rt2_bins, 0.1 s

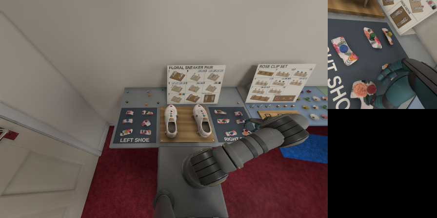R 316 -423 845, -23 -3 -97, 89 39 -22, 33, tips 13 16 104, 20 62 105, 5 62 105. Base. Head 0 56. Camera 10 157 1536, 56 0 -83, 0 -100 0

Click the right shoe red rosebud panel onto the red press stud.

0 127 128 125 128 128 128 175 128 129 128 128 127 128 128 127 128 128 128 128 128 128
